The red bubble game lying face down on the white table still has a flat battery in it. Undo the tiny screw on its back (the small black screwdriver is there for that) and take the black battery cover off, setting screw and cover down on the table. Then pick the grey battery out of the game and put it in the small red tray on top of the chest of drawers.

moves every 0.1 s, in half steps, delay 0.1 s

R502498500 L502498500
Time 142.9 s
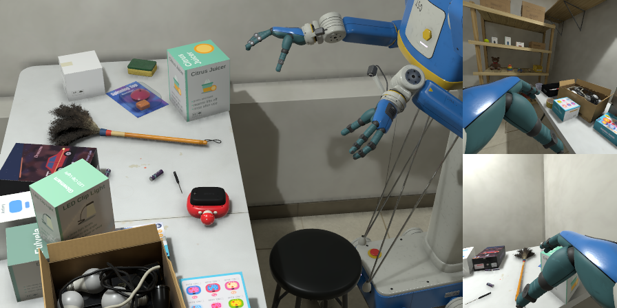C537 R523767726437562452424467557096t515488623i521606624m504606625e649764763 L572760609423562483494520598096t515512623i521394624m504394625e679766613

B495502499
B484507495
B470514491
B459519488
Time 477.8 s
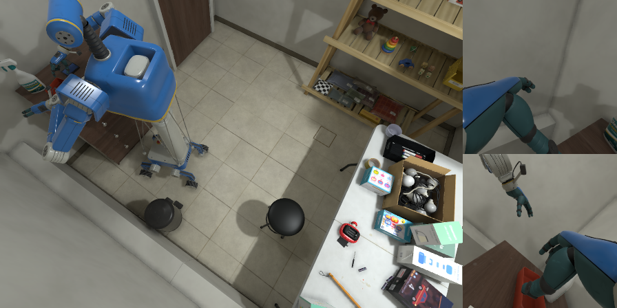C567 R224793514476589460451454426047t515504624i515589625m506544574e316740587 L213787445433557548565514574096t516531612i521376612m504376614e282765360

R500500497
hold
hold
hold
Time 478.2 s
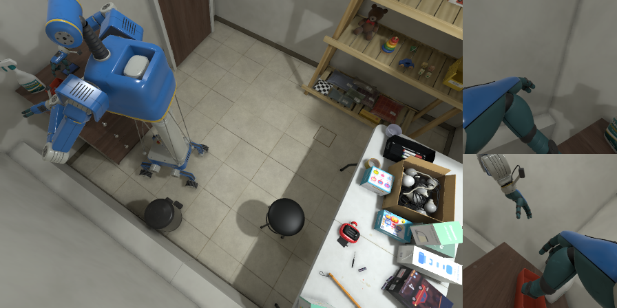C567 R224793514477588459451453427047t515504624i515589625m506544574e317741587 L213787444433557548565514575096t516531612i521376612m504376614e282765360

Rt500489500i500511500
Rt500483499i500516499
Ri500513498
hold
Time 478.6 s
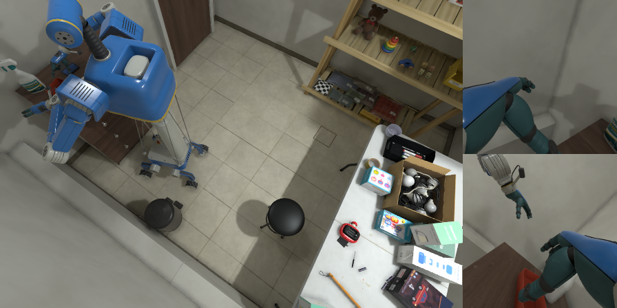C567 R224793514477588459451453427067t515491624i515602625m506544574e317741587 L213787444433557548565514575096t516531612i521376612m504376614e282765360

hold
Ri500501500
hold
hold
hold
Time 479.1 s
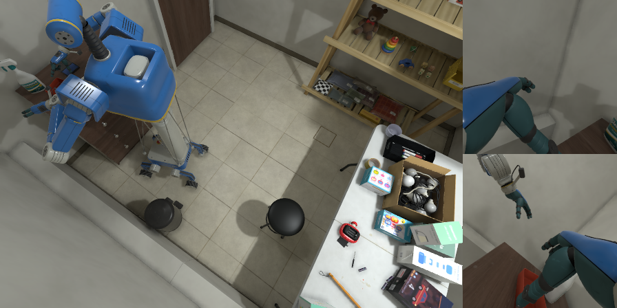C567 R224793514477588459451453427072t515488623i515606624m506544574e317741587 L213787444433557548565514575096t516531612i521376612m504376614e282765360

hold
hold
hold
hold
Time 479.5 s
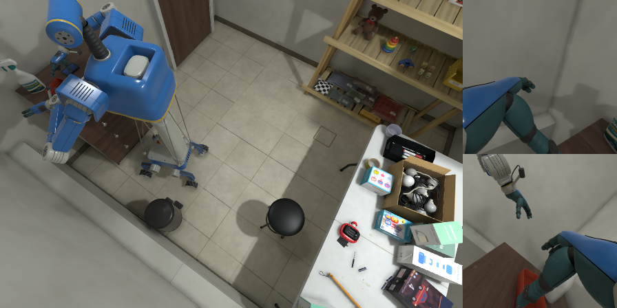C567 R224793514477588459451453427072t515488623i515606624m506544574e317741587 L213787444433557548565514575096t516531612i521376612m504376614e282765360

hold
hold
hold
hold
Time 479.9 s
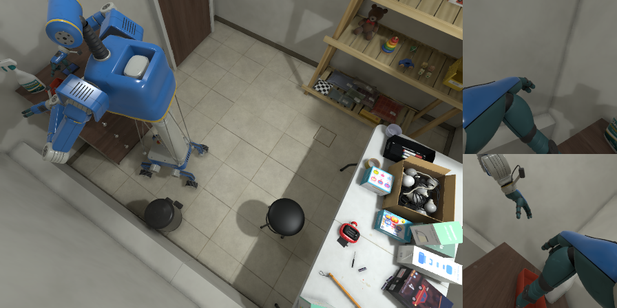C567 R224793514477588459451453427072t515488623i515606624m506544574e317741587 L213787444433557548565514575096t516531612i521376612m504376614e282765360

done
